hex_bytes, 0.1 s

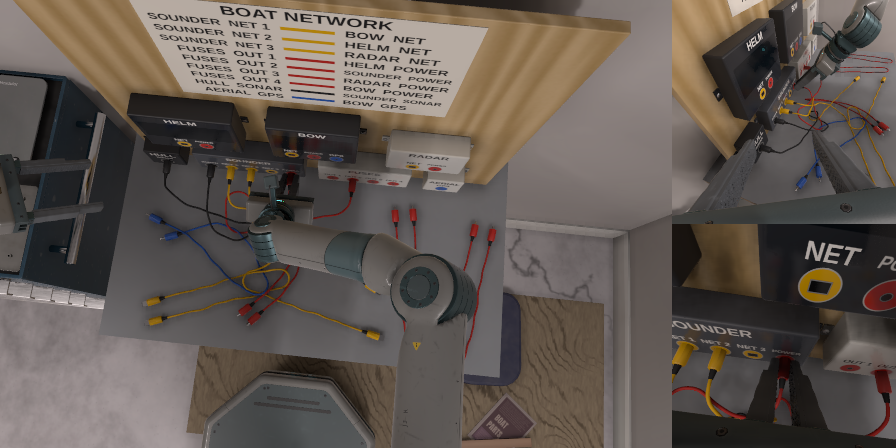R -98 1180 351, 7 76 65, 99 0 -11, 15. L -460 1005 289, 76 59 28, 35 0 -94, 77. Base. Camera 1271, 0 98 21, 100 0 0

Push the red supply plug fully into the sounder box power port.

8038038038068077FEC6680080080080080080065B800800800
